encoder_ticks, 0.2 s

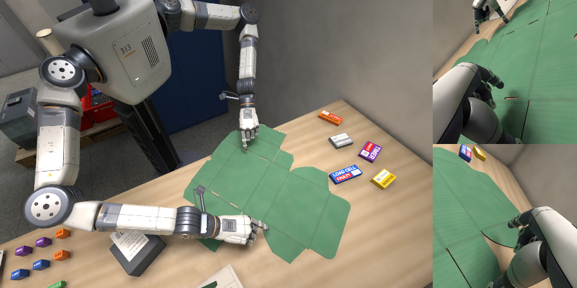R joints 49 50 -73 82 65 -14 2, 652 -230 35, 31 19 -93, 80 49 36, 72, tips 15 -13 123, 15 105 124, 6 43 75, -10 40 67, -21 39 60. L joints 65 53 -103 110 45 -16 20, 468 96 29, 12 -21 -97, -50 83 -24, 63, tips 15 8 124, 15 -96 125, 6 -44 75, -10 -40 66, -21 -39 60. Torso joints 751. Base. Camera 716 -387 726, -39 46 -79, 84 53 -11
2611,2620,1218,2985,2784,1890,2072,72,15,-13,123,15,105,124,6,43,75,-10,40,67,-21,39,60,2787,2650,877,3302,2563,1868,2281,63,15,8,124,15,-96,125,6,-44,75,-10,-40,66,-21,-39,60,751,0,0,2048

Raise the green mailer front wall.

2675,2627,1175,2999,2894,1847,1984,72,18,-13,123,15,106,124,6,44,75,-10,40,67,-21,39,60,2722,2692,958,3358,2485,1839,2338,54,15,5,124,15,-84,115,6,-44,75,-10,-40,67,-21,-39,59,750,0,0,2048
